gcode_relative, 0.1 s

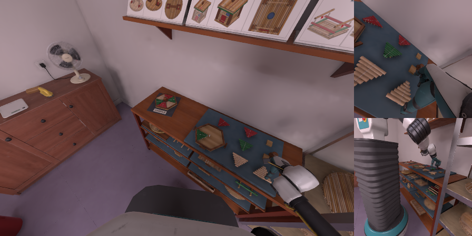R 336 -463 893, 0 1 -100, 88 -47 0, 63, tips 15 -6 125, 15 99 126, 6 44 74, -10 40 66, -22 39 60. Base. Camera 66 3 1559, 65 8 -75, 12 -99 0

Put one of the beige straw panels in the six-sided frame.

G91 G1 X-0.2 Y0.0 Z-6.0 A0.0 B0.0 C0.0 S62.7
